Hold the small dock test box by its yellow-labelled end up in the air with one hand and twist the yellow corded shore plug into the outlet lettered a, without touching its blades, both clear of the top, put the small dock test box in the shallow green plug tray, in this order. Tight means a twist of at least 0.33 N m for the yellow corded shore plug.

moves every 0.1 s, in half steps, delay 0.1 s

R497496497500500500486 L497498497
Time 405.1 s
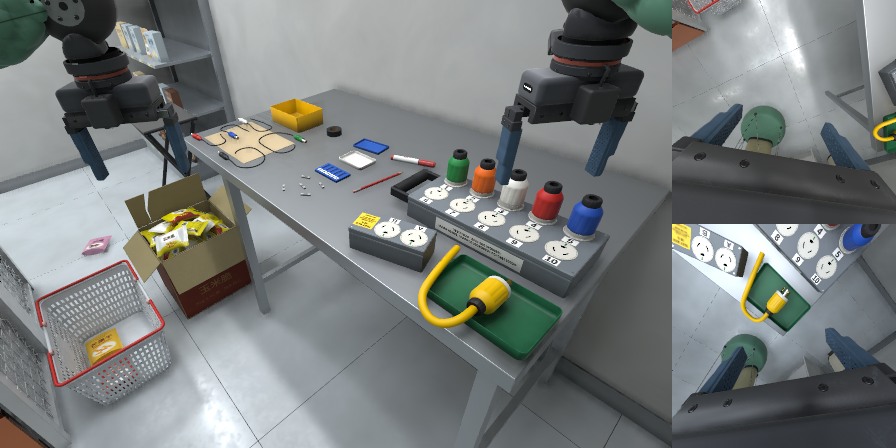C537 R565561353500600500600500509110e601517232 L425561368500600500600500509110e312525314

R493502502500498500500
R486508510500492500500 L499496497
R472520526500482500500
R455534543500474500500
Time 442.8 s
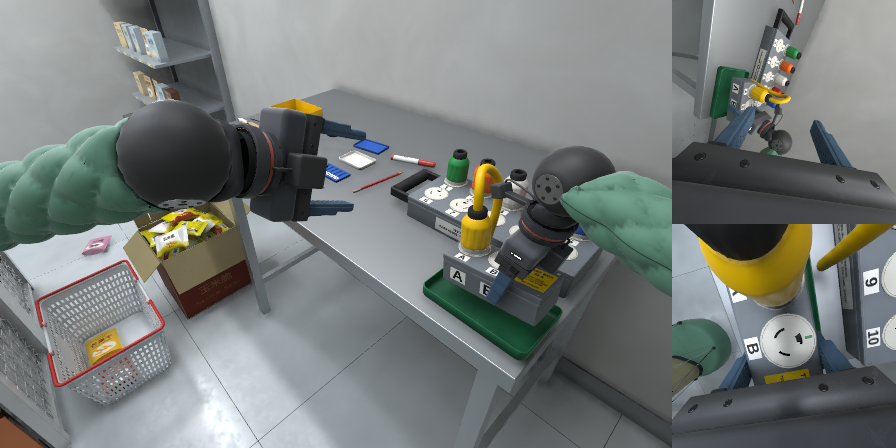C537 R565615356490599513576500565075e613571230 L503554351568543560521411541078e346568331

R496490499
R496488499 L496496499
hold
hold
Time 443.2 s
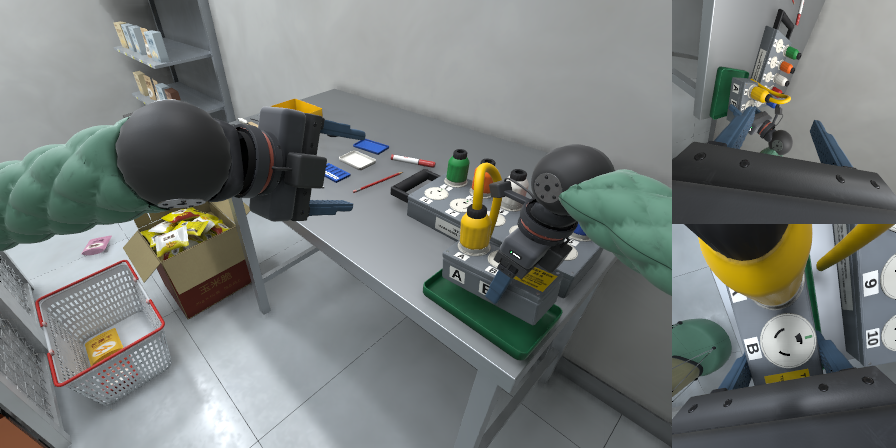C537 R564614356490599513576500565075e613571230 L503554351568543560521411541078e346568331

hold
R499496497505500504500
R496500499508498507500
R497506497510498508500
R496512499512500508500
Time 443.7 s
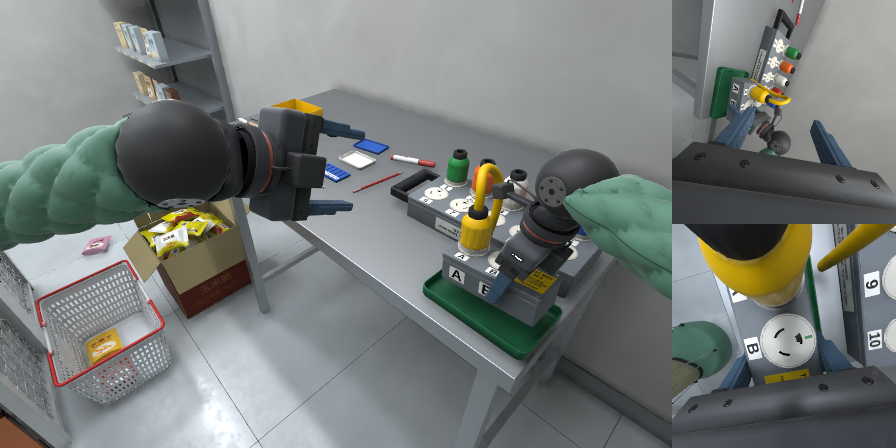C537 R564615356487598515576500566075e613573229 L503554351568543560521411541078e346568331

R496520499510500508500 L497498497
R497524497508500507500
R497524497
R497522497
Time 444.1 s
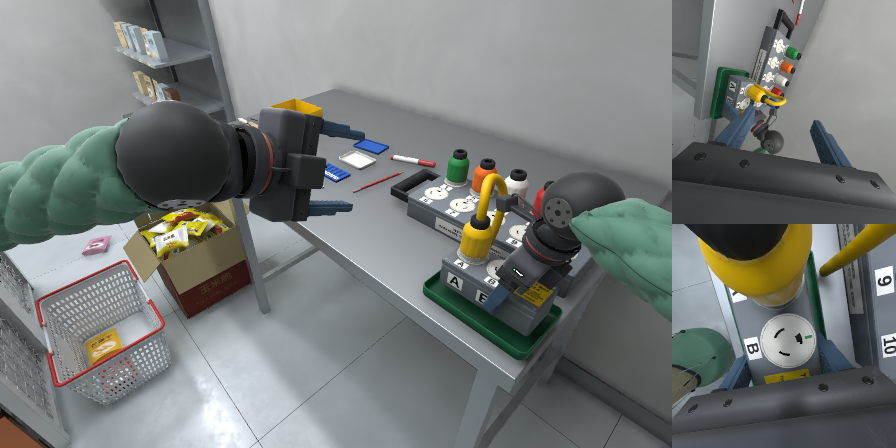C537 R564621356482596521576500565075e614578225 L503554351568543560521411541078e346568331

R497516497e502486507
R499510497
R499506497
R499502497
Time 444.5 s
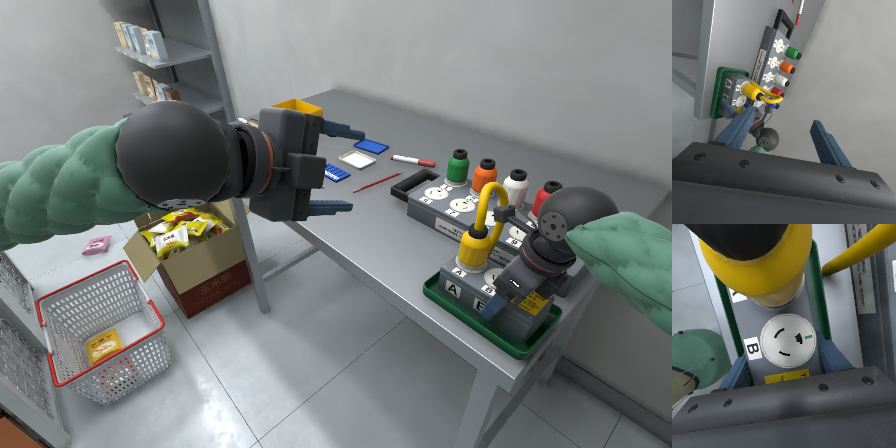C537 R564625356482596521576500565075e614578224 L503554351568543560521411541078e346568331

hold
hold
R499502497502500501513
R499500497
R499498497
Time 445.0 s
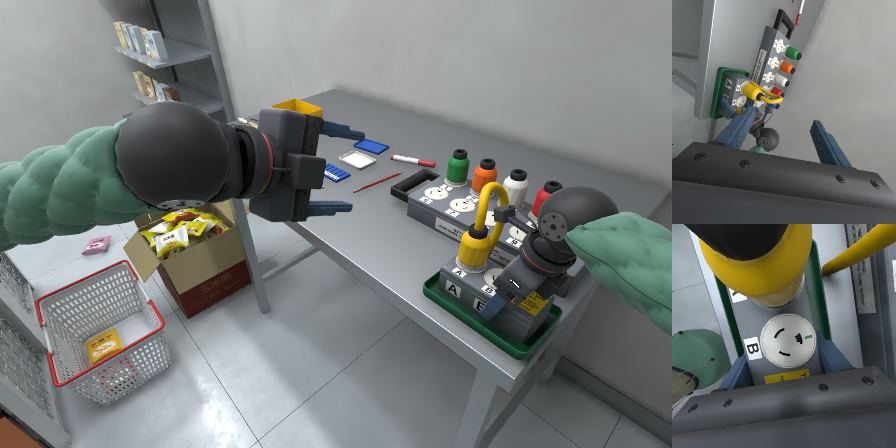C537 R564625356482596521576500565078e614578224 L503554351568543560521411541078e346568331

R499492496500500500500
hold
R498490495
R499484496
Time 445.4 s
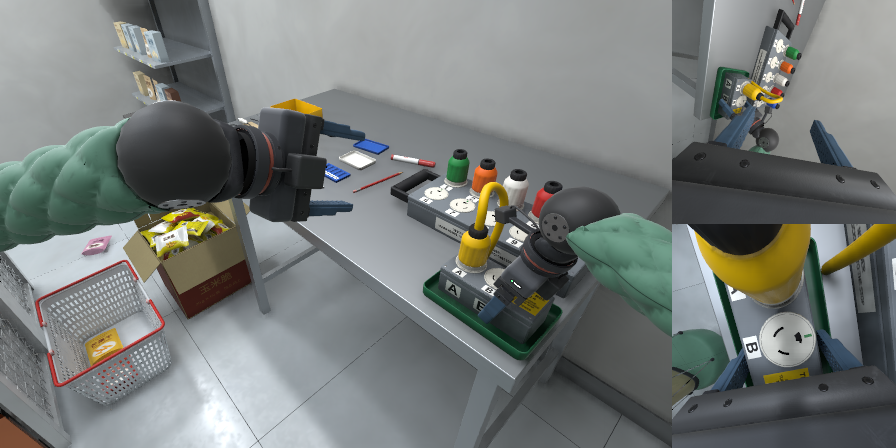C537 R564625356482596521576500565088e614578224 L503554351568543560521411541078e346568331

R503474492
R507456487
R510438484
R510422482
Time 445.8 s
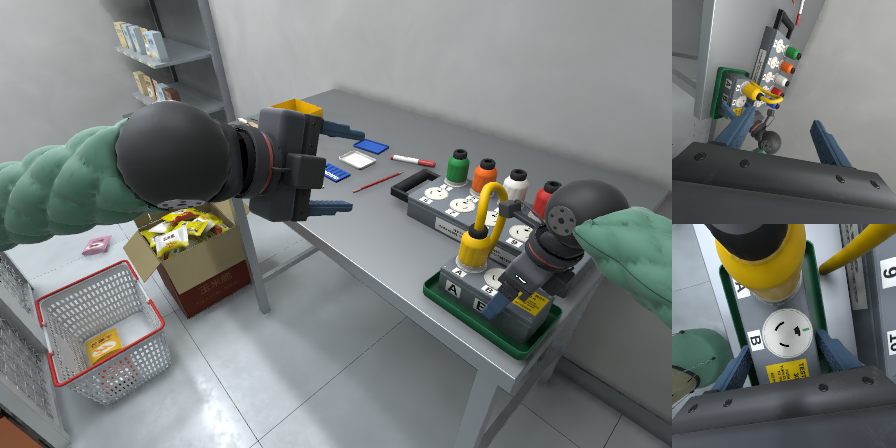C537 R565620355482596521576500565088e614579223 L503554351568543560521411541078e346568331

R511414481
R510408482
R510410484
R506414489
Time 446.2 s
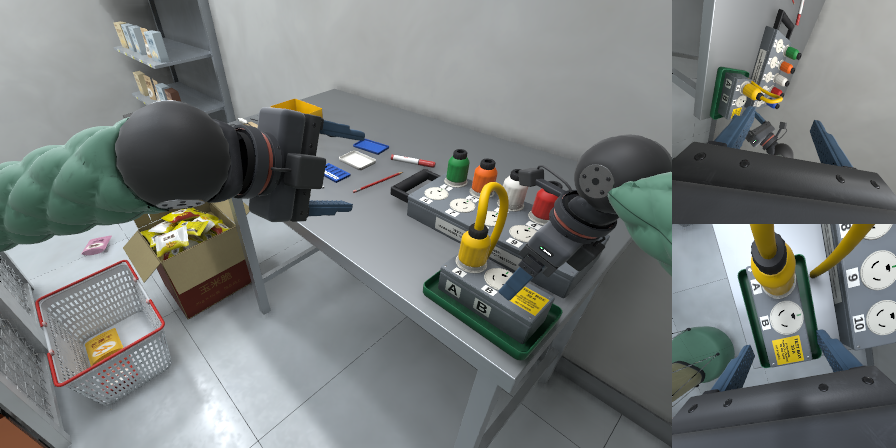C537 R568604351482596521576500565088e614580222 L503554351568543560521411541078e346568331

R503424492
R499442496
R499464497
R498482499
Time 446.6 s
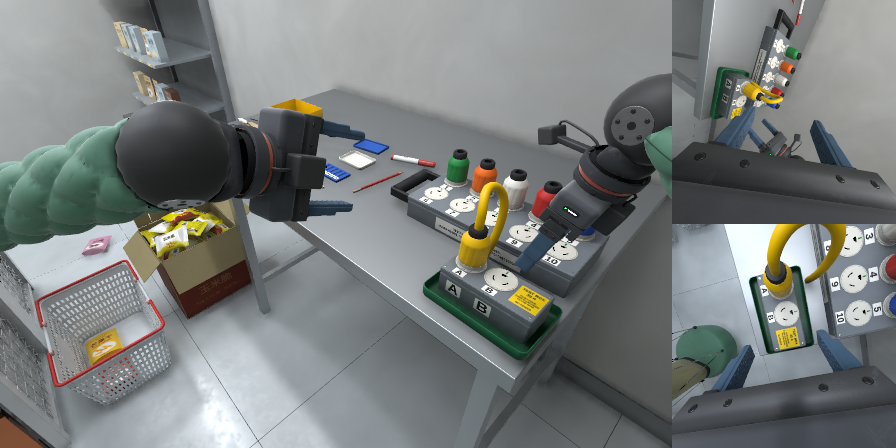C537 R569589350482596521576500565088e614577224 L503554351568543560521411541078e346568331

hold
hold
hold
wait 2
R499500496
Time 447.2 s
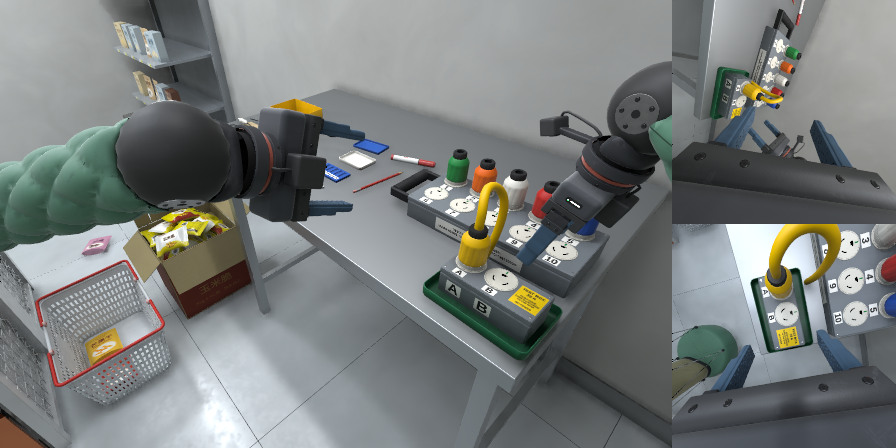C537 R569587350482596521576500565088e614576225 L503554351568543560521411541078e346568331

hold
hold
hold
hold
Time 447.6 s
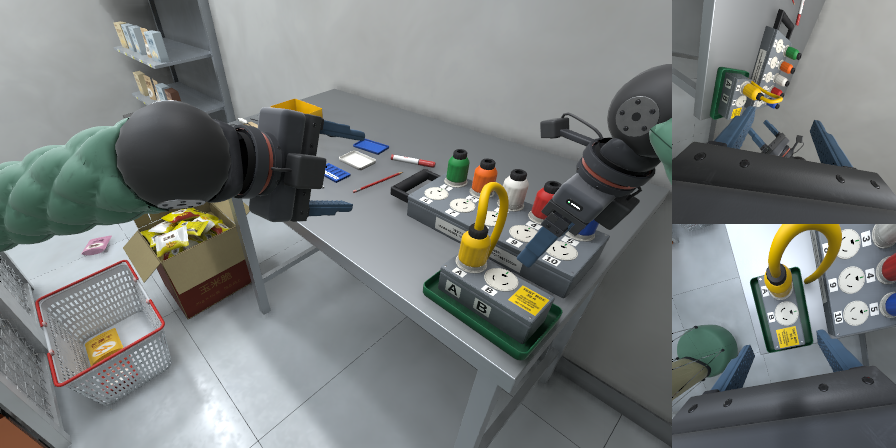C537 R569588350482596521576500565088e614577225 L503554351568543560521411541078e346568331

R497496497
hold
hold
hold
